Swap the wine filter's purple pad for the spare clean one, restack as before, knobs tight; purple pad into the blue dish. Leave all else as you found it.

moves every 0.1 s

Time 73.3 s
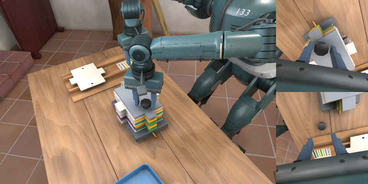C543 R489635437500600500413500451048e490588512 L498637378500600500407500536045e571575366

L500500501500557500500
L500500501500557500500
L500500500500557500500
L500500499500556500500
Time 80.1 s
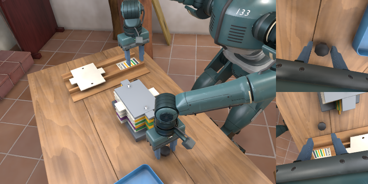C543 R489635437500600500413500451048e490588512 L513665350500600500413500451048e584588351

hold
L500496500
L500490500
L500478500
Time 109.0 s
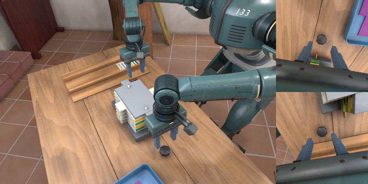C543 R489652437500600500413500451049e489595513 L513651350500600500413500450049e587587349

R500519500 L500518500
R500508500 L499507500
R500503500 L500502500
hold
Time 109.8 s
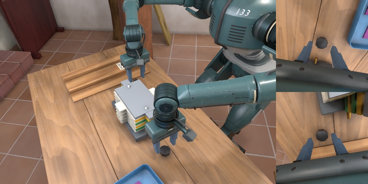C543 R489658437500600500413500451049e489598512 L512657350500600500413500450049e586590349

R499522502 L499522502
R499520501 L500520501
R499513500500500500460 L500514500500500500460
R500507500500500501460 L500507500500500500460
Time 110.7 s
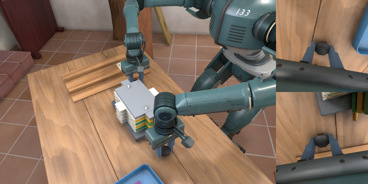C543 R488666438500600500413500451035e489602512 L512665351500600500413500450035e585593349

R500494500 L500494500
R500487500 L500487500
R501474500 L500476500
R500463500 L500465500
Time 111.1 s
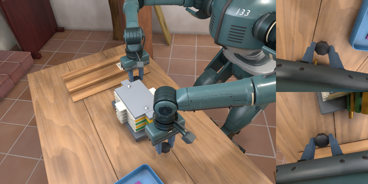C543 R488658438499600500413500451035e489600513 L512658351500600500413500450035e585591349

R500453500 L499455500
R500450500500498500500e503474500 L499451501
R498452499500488500500 L496452507500497500500
R496458497500476500500 L492455515500494500500
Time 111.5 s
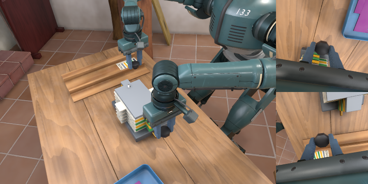C543 R488638438499600500419499441035e490590513 L511638353500600500415500448035e586583350

R493470496501464499500 L486467527500489499500
R491482494501454500500 L481479538500485499500
R490492494501449500500 L478491543500483500500e477488522
R490496494500448500500 L479498542500483501500
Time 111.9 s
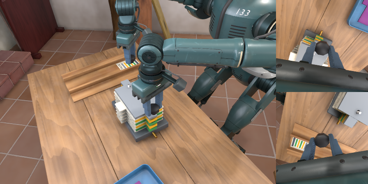C543 R485632436499600500463500407035e490588510 L504630366500600500425500433035e578577358

R491499494501448500500 L482503536500485500500
R491500494501450500500 L486505528500488500500
R492500495501458500500 L492509517500493500500
R494500496500468500500 L497511507
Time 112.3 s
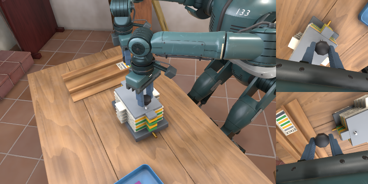C543 R481631433500600500531500405035e490589507 L498632378500600500438500421035e571576364

R497500498500482500500 L499508501
hold
R500500500500499500500 L500500500
R500500500
L500500500500499500500
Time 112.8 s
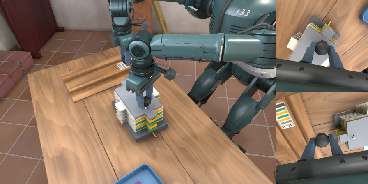C543 R480631433499600500546500411035e490590506 L498634378500600500438500421035e571577364

hold
hold
L500501500500492500500
L500502500500485500500
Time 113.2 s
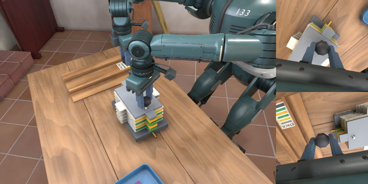C543 R480631433499600500546500411035e490590506 L498634378500600500440500420035e571577364

L501504501500486500500
L501505501500492500500
L500506500500496500500
L500506499500502500500
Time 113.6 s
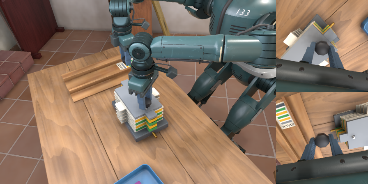C543 R480631433499600500546500411035e490590506 L498636378500600500454500411035e571578364

L500504500500523500500
L500501500500544500500
L500501500500554500500
L500501500500557500500
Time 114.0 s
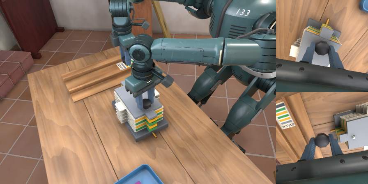C543 R480631433499600500546500411035e490590506 L498637378500600500417500445035e571580363

L499501500500558500500
L499501500500558500500
L499501500500557500500
L499501500500557499500
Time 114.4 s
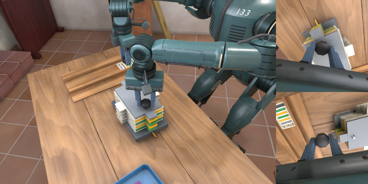C543 R480631433499600500546500411035e490590506 L499637378500600500403500524035e571583362

L498501500500558499500
L498501500500558499500
L498501500500558499500
L497501500500558499500
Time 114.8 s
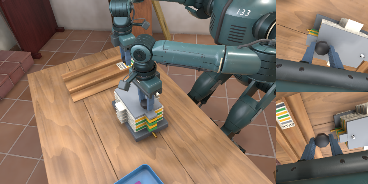C543 R480631433499600500546500411035e490590506 L499637378500600500453500588035e571585361

L497501501500558500500e497501502
L497501501500558500500
L497501501500558500500
L497500502500558500500
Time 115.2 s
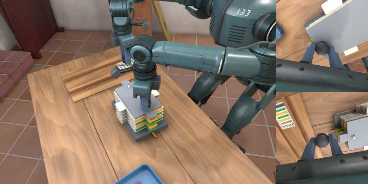C543 R480631433499600500546500411035e490590506 L499637378500600500533500594035e571586361

L497500502500558500500
L497500502500558500500
L497500503500558500500
L497500503500558500500
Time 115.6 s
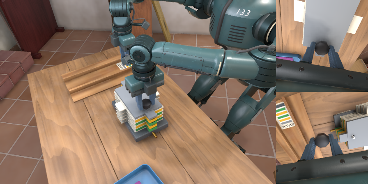C543 R480631433499600500546500411035e490590506 L499637378500600500592500539035e571588360

L498500503500558500500
L498499503500558500500
L498499503500558500500
L498498503500558500500
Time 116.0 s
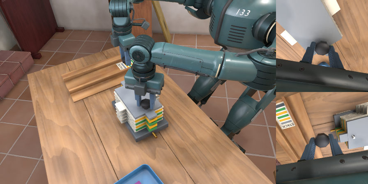C543 R480631433499600500546500411035e490590506 L498637378500600500591500458035e570590360

L499497503500558500500
L499497503500558500500e500498501
L499496503500558500500
L499496503500554500500
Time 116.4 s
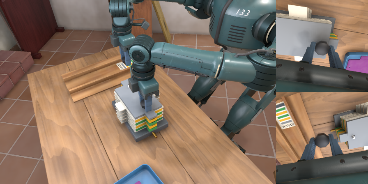C543 R480631433499600500546500411035e490590506 L498637378500600500530500405035e570591360

L500495502500534500500
L500495502500514500500
hold
hold
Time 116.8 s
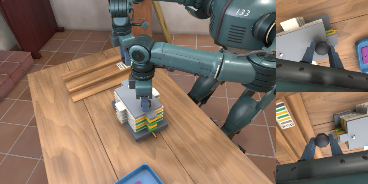C543 R480631433500600500546500411035e490590506 L498637378500600500500500400035e570591360

L500497502500500500510
L500498502500496500500
L500499501500479500500
L500502499500461500500
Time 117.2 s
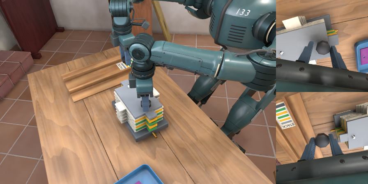C543 R480631433499600500546500411035e490590506 L498637379500600500511500401045e570591360

L500501499500449500500
L500500500500445500500
L500500500500443500500
L500500500500442500500
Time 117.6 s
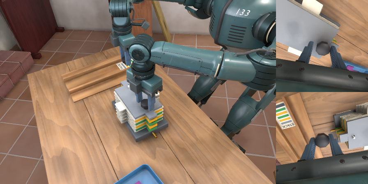C543 R480631433499600500546500411035e490590506 L498637378500600500577500436045e570590360

L500500500500442500500e501494501
L500500500500442500500
L500500500500443500500
L500500500500442500500
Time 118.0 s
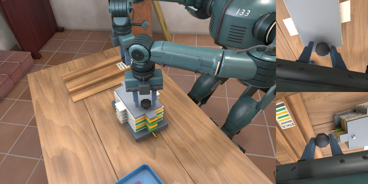C543 R480631433499600500546500411035e490590506 L498637378500600500599500514045e570588361

L500500500500442501500
L500500500500442501500
L501500500500443500500
L500500500500443500500
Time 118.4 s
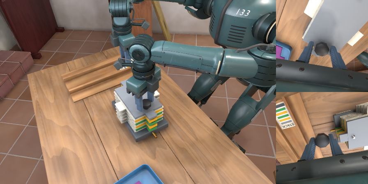C543 R480631433499600500546500411035e490590506 L498637378500600500556500583045e570587361

L500500500500442500500e499493502
L500500500500442500500
L500500500500443500500
L500500500500442500500
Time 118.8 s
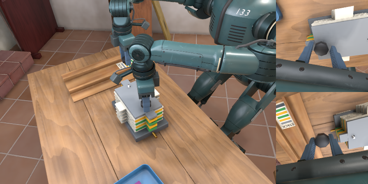C543 R480631433499600500546500411035e490590506 L498637378500600500477500597045e571585361

L500500500500442500500
L500500500500443500500
L500500499499443500500
L500500499499442500500
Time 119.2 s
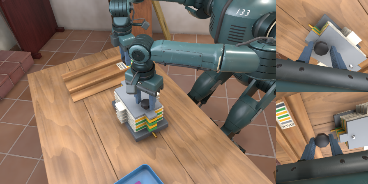C543 R480631433499600500546500411035e490590506 L498637378500600500412500548045e571584362

L500500500500442500500e502492502
L500500500500442501500
L500499500500442501500
L500500500500443500500
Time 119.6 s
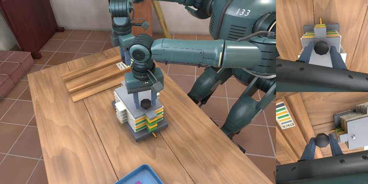C543 R480631433499600500546500411035e490590506 L498637378500600500405500467045e571581363

L500500500500445500500
L500500500500451500500
L501500500500470500500
L500500500500489500500
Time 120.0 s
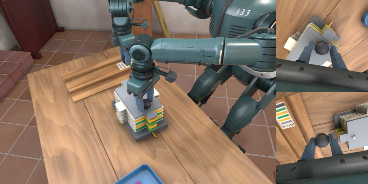C543 R480631433499600500546500411035e490590506 L498637378500600500445500417045e571579363

L500500500500498500500
L500500500500500500460
L500500500500500500460
L500500500500500500460
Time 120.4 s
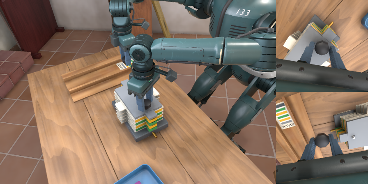C543 R480631433499600500546500411035e490590506 L498637378500600500446500416037e571579363

L500500500500500500464
L500500500500504500500
L500500500500523500500
L500500500500544500500
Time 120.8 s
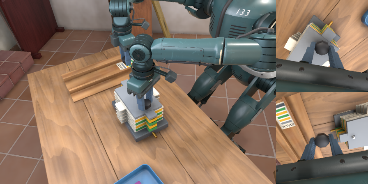C543 R480631433499600500546500411035e490590506 L498637378500600500436500423035e571579363

L500500499500555500500
L499500499500557500500
L499500499500557499500
L499500499500558499500
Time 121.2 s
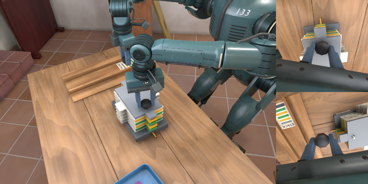C543 R480631433499600500546500411035e490590506 L498637378500600500400500493035e571582362

L499500499500558499500
L499500499500558499500e498502501
L498500499500557499500
L498500499500558499500
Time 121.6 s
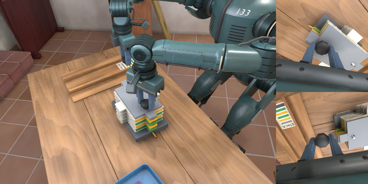C543 R480631433499600500546500411035e490590506 L499637378500600500421499561035e571584361

L498500499499558499500
L497500500499558500500
L497500500499557500500
L497500500499558500500
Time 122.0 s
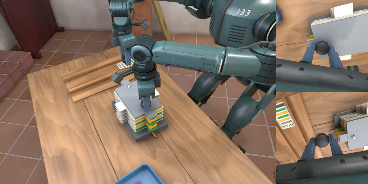C543 R480631433499600500546500411035e490590506 L499637378500600501502499600035e571586360

L497500500499558500500
L497500501499557500500
L497500501499558500500
L497500501499558500500
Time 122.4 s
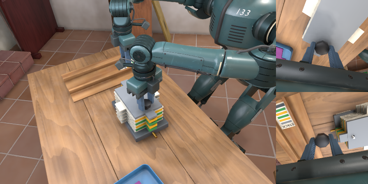C543 R480631433499600500546500411035e490590506 L499637378500600501568499573035e571588360

L497500502499558500500
L498500502499558500500
L498500502500558500500e500500501
L498500502500558500500
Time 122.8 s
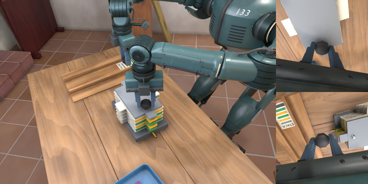C543 R480631433499600500546500411035e490590506 L499637378501600500599499489035e570589360

L498500502500558501500
L499500502500558501500
L499500502500558500500
L499500502500558500500
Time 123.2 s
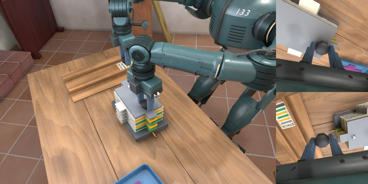C543 R480631433499600500546500411035e490590506 L498637378501600500559500419035e570591360

L499500502500558500500
L499500501500553500500
L500500501500534500500
L500500501500513500500
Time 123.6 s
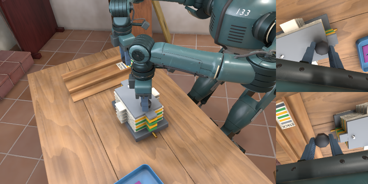C543 R480631433499600500546500411035e490590506 L498637378500600500493500400035e570592360

hold
hold
L500500501500500500510
hold
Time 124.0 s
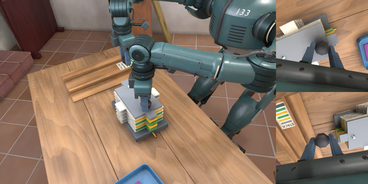C543 R480631433499600500546500411035e490590506 L498637378500600500491500400035e570592360

hold
hold
L500500499500496500500
L500500499500478500500
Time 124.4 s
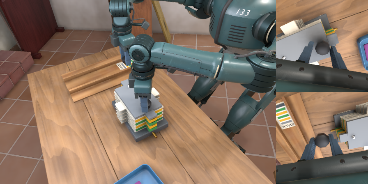C543 R480631433499600500546500411035e490590506 L498637378500600500492500400045e570592360

L500500500500457500500
L500500500500445500500e502496500
L500500500500443500500
L500500500500442501500
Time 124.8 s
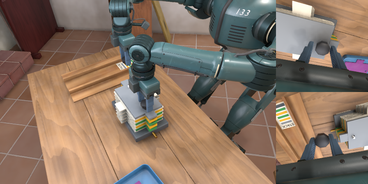C543 R480631433499600500546500411035e490590506 L498637378500600500558500419045e570590360

L500500500500442501500
L500500500500442500500
L500500500500442500500
L500500500500442500500e501494501
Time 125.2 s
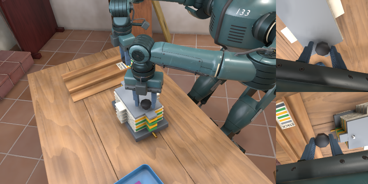C543 R480631433499600500546500411035e490590506 L498637378500600500598500478045e570590361

L500500500500442500500
L500500500500442500500
L500500500500443500500
L500500500500443501500
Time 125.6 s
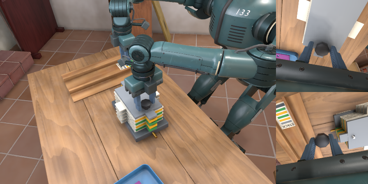C543 R480631433499600500546500411035e490590506 L498637378501600500575500566045e570588361

L500500500500442501500
L500500500500442500500
L500500500500442500500
L500500500500442500500e500492502
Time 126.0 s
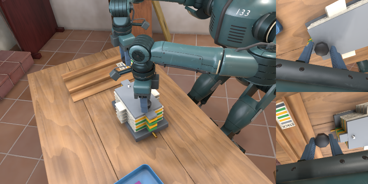C543 R480631433499600500546500411035e490590506 L498637378500600500512500599045e570587361

L500500500500443500500
L500499500500443500500
L500500500500443500500
L500500500500442500500
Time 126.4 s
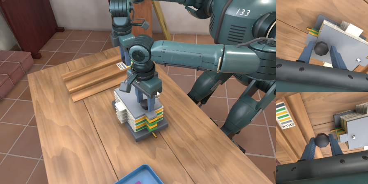C543 R480631433499600500546500411035e490590506 L498637378500600500427500569045e571584362

L500500500500442500500
L500500500500442500500
L500500500500442500500
L500500500500443500500
